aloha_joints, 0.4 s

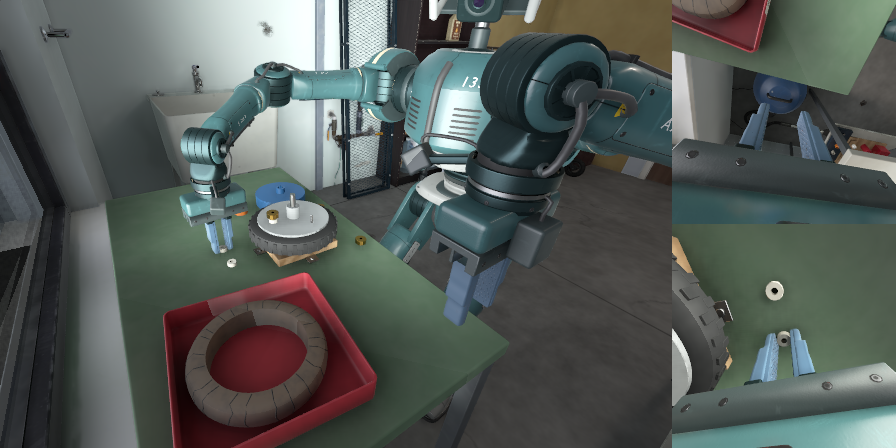R joints 92 22 -106 62 -81 78 -49, 586 -160 15, 0 -1 -100, 100 -5 0, 17. L joints 99 52 -84 84 94 -104 -63, 507 319 173, -1 1 -100, -99 10 1, 36. Torso joints 321. Base. Camera 781 415 412, -57 -64 -52, -76 65 3
[1.725, 0.905, -1.467, 1.472, 1.644, -1.814, -1.092, 0.33, 1.614, 0.381, -1.853, 1.078, -1.410, 1.362, -0.849, 0.15, 0.321, 0.000, 0.000, 0.000]

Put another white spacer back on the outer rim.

[1.725, 0.906, -1.467, 1.473, 1.644, -1.814, -1.091, 0.33, 1.695, 0.408, -1.826, 1.159, -1.386, 1.435, -0.800, 0.12, 0.321, 0.000, 0.000, 0.000]
